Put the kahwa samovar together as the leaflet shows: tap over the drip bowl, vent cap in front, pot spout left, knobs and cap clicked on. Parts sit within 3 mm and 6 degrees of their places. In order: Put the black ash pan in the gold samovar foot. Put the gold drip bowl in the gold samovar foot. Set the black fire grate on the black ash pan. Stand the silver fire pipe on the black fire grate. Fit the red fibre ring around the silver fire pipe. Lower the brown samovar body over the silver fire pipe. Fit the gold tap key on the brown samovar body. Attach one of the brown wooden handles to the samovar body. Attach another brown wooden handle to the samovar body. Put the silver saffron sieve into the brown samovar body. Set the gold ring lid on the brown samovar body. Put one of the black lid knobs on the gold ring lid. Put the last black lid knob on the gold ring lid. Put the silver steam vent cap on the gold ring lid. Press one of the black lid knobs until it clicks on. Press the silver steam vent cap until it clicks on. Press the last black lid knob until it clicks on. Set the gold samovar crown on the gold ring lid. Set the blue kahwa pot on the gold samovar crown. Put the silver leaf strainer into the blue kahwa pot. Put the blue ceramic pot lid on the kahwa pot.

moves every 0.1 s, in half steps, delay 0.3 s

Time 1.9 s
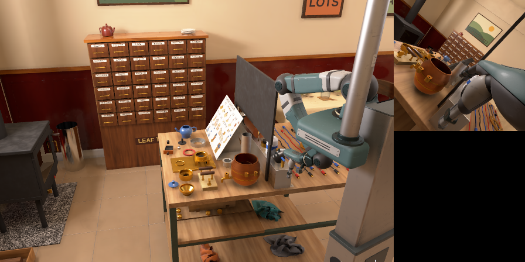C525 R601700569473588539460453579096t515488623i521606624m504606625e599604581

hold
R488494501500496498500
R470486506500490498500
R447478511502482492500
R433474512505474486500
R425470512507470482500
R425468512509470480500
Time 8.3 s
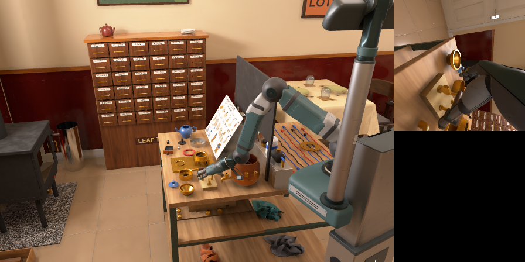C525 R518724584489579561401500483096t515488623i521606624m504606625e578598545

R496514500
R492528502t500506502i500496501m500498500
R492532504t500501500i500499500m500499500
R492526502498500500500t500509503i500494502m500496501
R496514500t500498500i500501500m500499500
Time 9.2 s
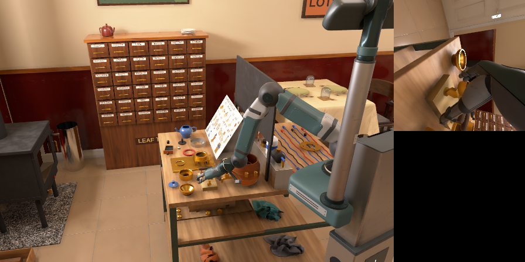C525 R516731584490579560401500483094t515494625i521602626m504603626e575603546

R500506500
R500510500
R500512500
R502512500
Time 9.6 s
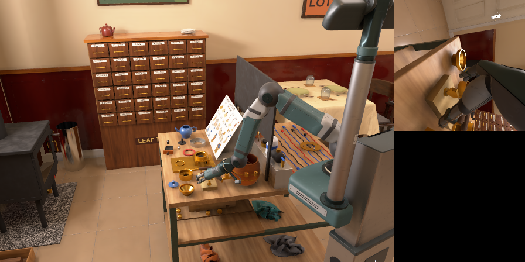C525 R516731584490579560401500483096t515489624i521604625m504604625e575604546

R502512500
R500512502
R500512500
R500512500
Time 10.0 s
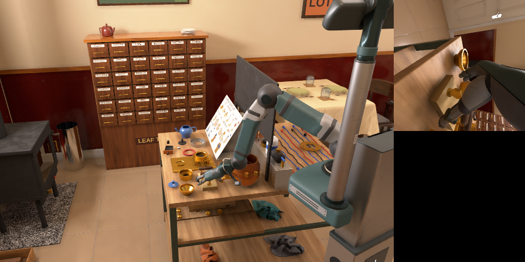C525 R516733584490579560401500483096t515489624i521604625m504604625e574605547

R500512500
R500510500
R502510500
R502512500
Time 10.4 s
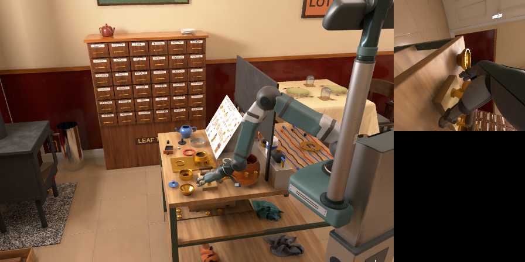C525 R516736584490579560401500483096t515489623i521604625m504604625e573607547

R500512500
R500510500
R500506500
hold
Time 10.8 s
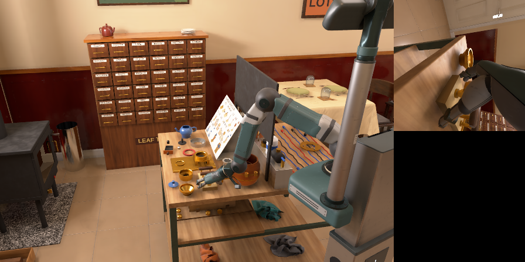C525 R516738584490579560401500483096t515489623i521604625m504604625e572610548

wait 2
Rt500507501i500491500m500495500
hold
Rt500506501i500496500m500495500
Rt500504500i500499500m500495500
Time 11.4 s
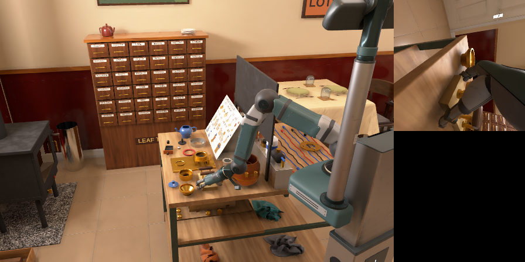C525 R516739584490579560401500483096t515489623i521604625m504604625e572611548

Rt500503500m500495500
Ri500496500m500499500
Ri500499500m500498500
Rt500503500i500498500
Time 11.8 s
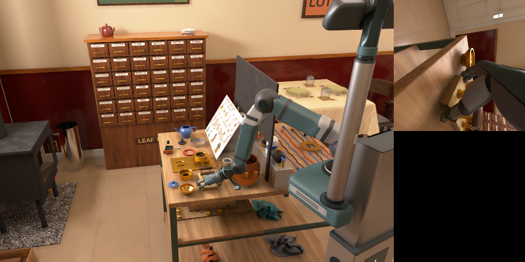C525 R516739584490579560401500483085t515497625i521596626m504598625e572611548

Rt500507501i500496501m500497500
Rt500511501i500493501m500496500
hold
Rt500510500i500493500m500496500
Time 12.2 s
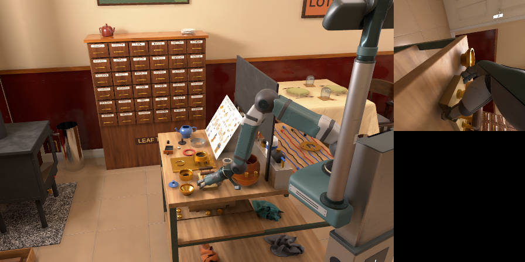C525 R516739584490579560401500483078t515501625i521593626m504594625e572611548

R500500498
R503500490498500500500i500492500
R503498484496500500500
R503498480496500500500
R503498478496500500500
R505498478496500500500
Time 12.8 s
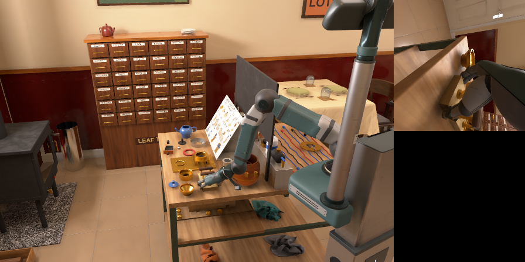C525 R516739583490580559401500483076t515502625i521592625m504593625e572611548

R503498480496500500500
R503498482496500498500
R503500486496500498500
hold
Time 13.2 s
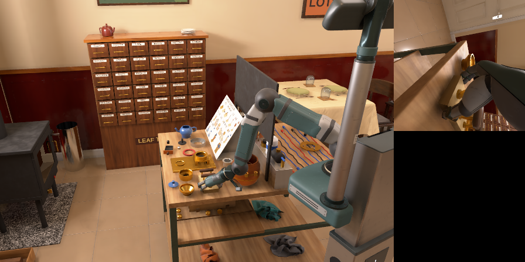C525 R517739579490581557401499483076t515502625i521592625m504593625e572609546

hold
R500498500
hold
Rt501511501i499494501
Rt501508501i499495501m500498500
Rt500503500i500498500m500499500
Rt500499500i500501500m500501500
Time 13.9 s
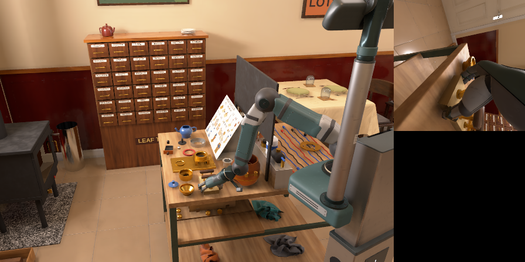C525 R517739577490583556401500483076t515502625i521592626m504593625e571608545

Rt500497500i500503500m500503500
Rt500495500i500505500m500505500
Rt500490499i500508500m500509500
Rt500492499i500507499
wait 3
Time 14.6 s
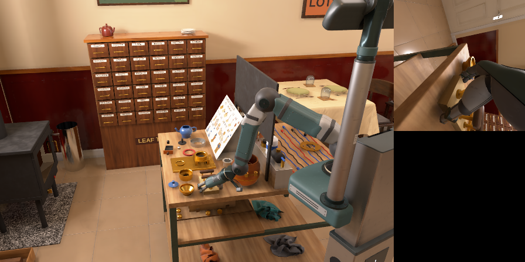C525 R517739577490583556401500483094t515493624i521601626m504601625e571608545

Ri500504499
Ri500505498
hold
Ri500502499
hold
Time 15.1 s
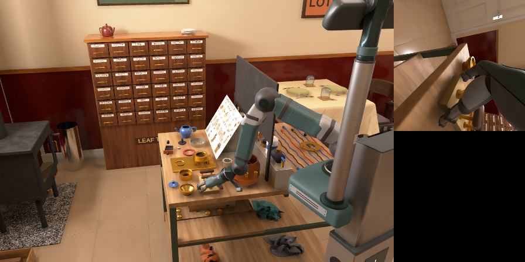C525 R517739577490583556401500483096t515490624i521600626m504603625e571608545

R500496500i500503499
R500478500i500504499
R500458500
R500446500
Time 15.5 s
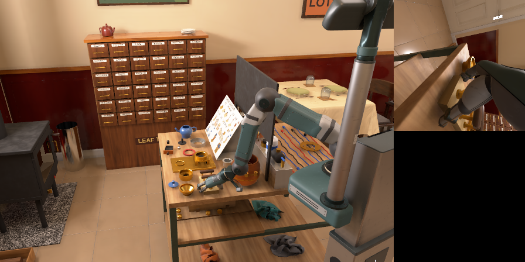C525 R517739577490583556401500483096t515490624i521600626m504603625e571608545

R502442500498502500500t500508501i500497500m500494500
R510442503494506498500t500514500i500489500m500488500
R524446503490510493500t500513500i500488500m500488500
R540448506483516489500t500509500i500489500m500489500
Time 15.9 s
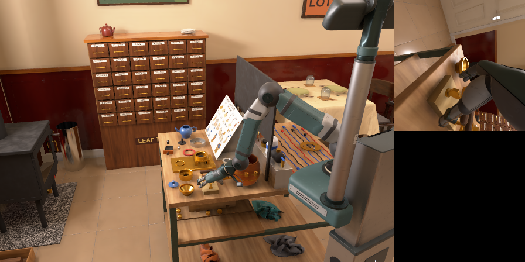C525 R517730576490583555401500483096t515491624i521603625m504603625e574602543

R552448509479522487500i500495500m500495500
R559448511477524487500i500499500m499500500
R561450511477526485500t500506500i500498500m500500499
R559452511477526485500t500499500i500501500m500499500
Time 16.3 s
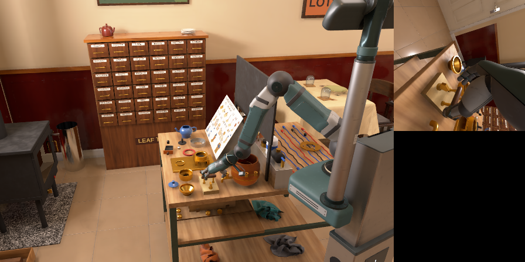C525 R525718577501589546400504493067t515506625i521588626m504588625e584588541

R559454511477528485500t500503500i500497500m500497500
R557454511477528485500t500499500i500501500m500500501
R557454511479528485500t500504500i500497500m500499500
R557454511479528485500t500499500i500499500
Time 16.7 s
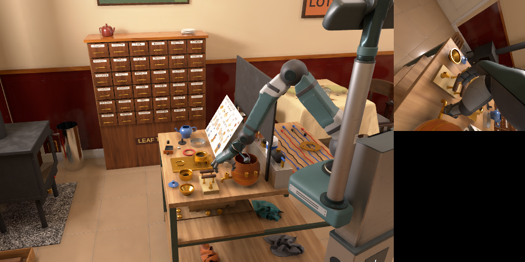C525 R536709578515594532401513508065t515508625i521588626m504588625e593580539

R559454511479530485500i500499500
R561452511481530487500
R561452511483530487500
R563452511483530487500
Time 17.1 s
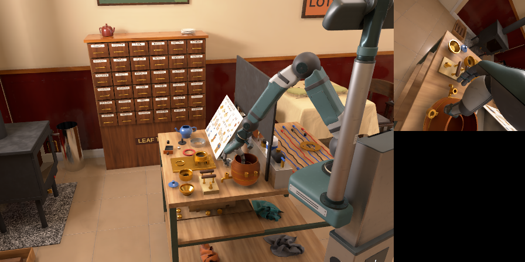C525 R549700579529595512407526525062t515509625i521586626m504586625e602572537

R564452509485528489500
R562454509488524491500
R556458507490520493500
R544468506494514496500
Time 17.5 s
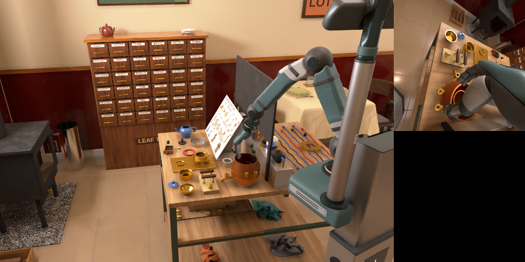C525 R561690579538592493416537540063t515508625i521586626m504586625e612567535

R532476506498508498500
R518488503
R508496502
R502500502
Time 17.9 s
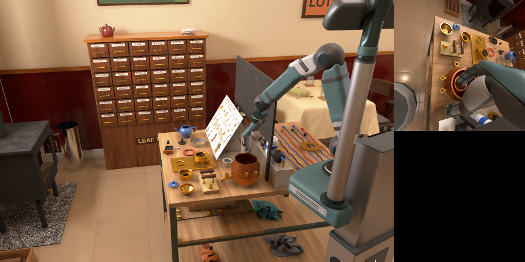C525 R572681580539590483424542549063t515508625i521586626m504586625e621563530

hold
hold
B500500504
B500500511
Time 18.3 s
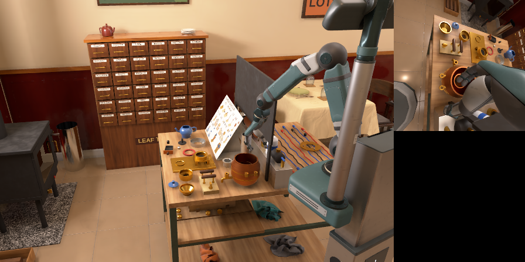C525 R573681580539590483424543549063t515508625i521586626m504586625e622563530

B500500520
B500500529
B500500537
R498500498 B500500544
B500500550
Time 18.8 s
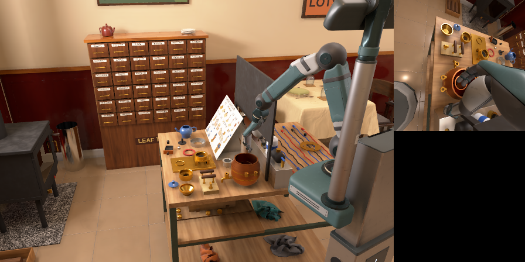C525 R571681578540590484422543547063t515508625i521586626m504586625e621563529

B500500557
B500500563
B500500569
B500500574
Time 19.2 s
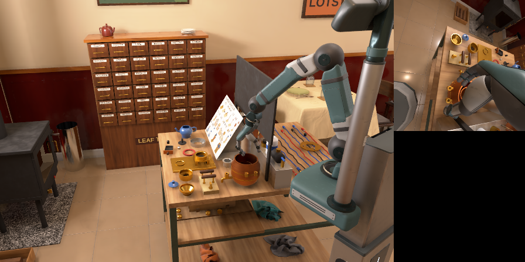C525 R561681568542590489417543537063t515508625i521586626m504586625e617563526

B500500579
B500500582
B500500584
R500500498 B500500586
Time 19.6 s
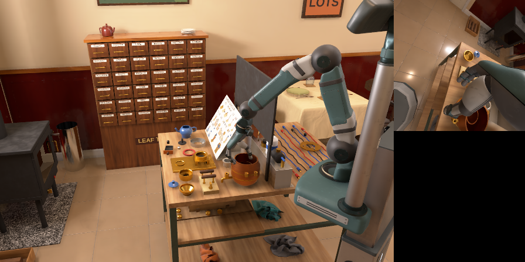C525 R548681547543590498411543517063t515508625i521586626m504586625e611563517

B500500587
B500500588
B500500587
B500500586
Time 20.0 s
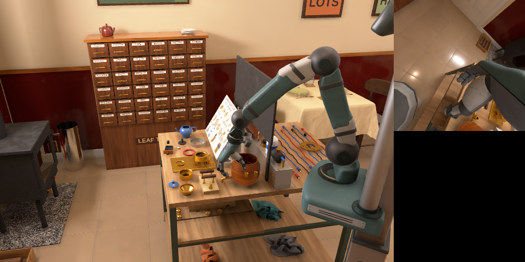C525 R538681521542590509410543495063t515508625i521586626m504586625e607563507

B500500584
B500500581
B500500577
B500500573
